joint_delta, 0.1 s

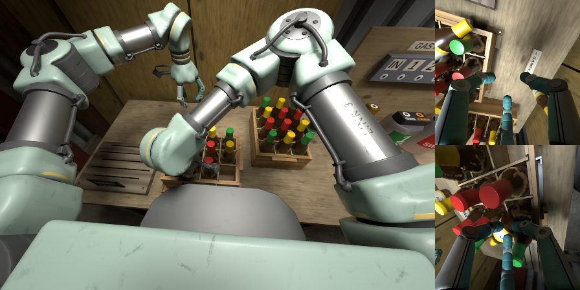R joints 106 -13 -105 122 103 -98 33, 330 120 190, 41 6 -91, -65 72 -25, 18, tips 0 -17 146, 14 8 146, -15 9 146. L joints 96 27 -90 78 -124 116 58, 579 158 250, 1 0 -100, 71 70 0, 50, tips 0 33 147, 28 -16 146, -28 -17 146. Torso joints 383. Base. Camera 98 8 627, 57 4 -82, 7 -100 0

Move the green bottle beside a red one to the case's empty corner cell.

R500502500501500500500501t500499500i501500501m499500500 L500498500499500500500501t500499499i500500500m500500501 B500500500
